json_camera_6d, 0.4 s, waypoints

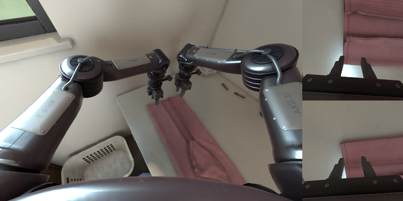R 185 -52 740, 0 62 79, 36 73 -57, 43. L 23 -2 702, 0 62 79, 37 73 -57, 42. Base. Head 0 52. Camera 632, 0 -62 -79
{"right": {"position": [0.185, -0.052, 0.740], "rotation": [0.931, -0.286, 0.226, 0.364, 0.734, -0.573], "gripper": 0.043}, "left": {"position": [0.023, -0.002, 0.702], "rotation": [0.929, -0.292, 0.226, 0.369, 0.732, -0.572], "gripper": 0.042}, "base": [0.000, 0.000, 0.000], "head": [0.001, 0.902]}

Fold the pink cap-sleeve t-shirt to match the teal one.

{"right": {"position": [0.180, -0.016, 0.788], "rotation": [0.928, -0.296, 0.227, 0.373, 0.729, -0.574], "gripper": 0.043}, "left": {"position": [0.015, 0.036, 0.746], "rotation": [0.926, -0.299, 0.231, 0.378, 0.729, -0.571], "gripper": 0.042}, "base": [0.000, 0.000, 0.000], "head": [0.003, 0.902]}
